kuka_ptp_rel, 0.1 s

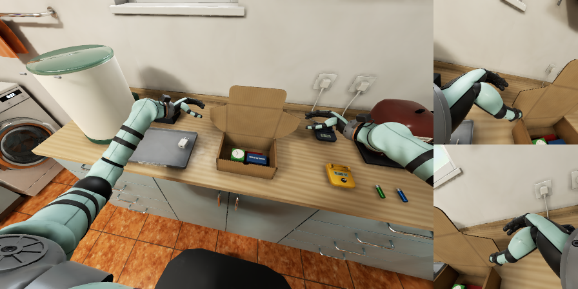R joints 53 63 -51 83 129 -23 32, 621 -204 199, 12 91 -41, 99 -13 0, 55, tips 13 6 105, 18 74 106, 4 73 105. L joints 35 37 -6 87 92 -59 56, 608 204 197, 13 -90 -42, -99 -15 0, 56, tips 13 -5 105, 17 -73 106, 4 -73 105. Torso joints 300. Base. Head 13 43. Camera 111 18 568, 66 16 -74, 22 -97 -2

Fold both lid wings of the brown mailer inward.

R: PTP_REL {A1 0.00, A2 0.03, A3 -0.01, A4 0.05, A5 -0.02, A6 0.03, A7 0.02}
R: GRIP(55.4)
L: PTP_REL {A1 0.10, A2 -0.03, A3 -0.01, A4 -0.14, A5 0.02, A6 -0.01, A7 -0.07}
L: GRIP(55.8)
